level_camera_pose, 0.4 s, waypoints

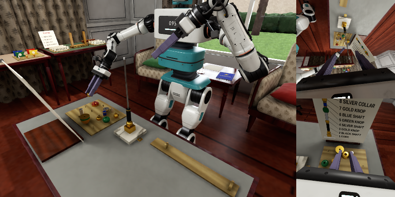R -356 441 887, -49 74 -46, -69 0 72, 31. L 43 153 671, -67 69 28, -38 0 -92, 80. Camera 604, -1 48 88, 100 1 0
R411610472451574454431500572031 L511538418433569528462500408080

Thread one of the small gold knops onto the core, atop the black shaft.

R424590463460575447421500561000
